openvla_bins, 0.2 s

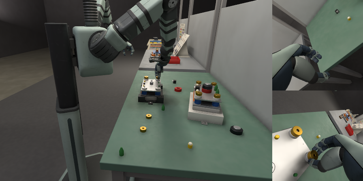R 136 -85 1047, -1 93 37, -11 -37 92, 18, tips 12 25 104, 20 56 105, 5 55 105, -8 34 50. L -65 -290 1361, 0 93 36, -100 1 -3, 37, tips 12 -15 105, 20 -64 105, 5 -64 105, -8 -34 55. Base. Camera 1248, 1 -93 -37

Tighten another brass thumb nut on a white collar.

128 128 128 126 203 157 10 128 128 128 128 128 128 128 128 128 128 128 127 128 128 128 128 128 128 118 128 128 128 128 128 128 128 128 128 128 128 128 128 128 128
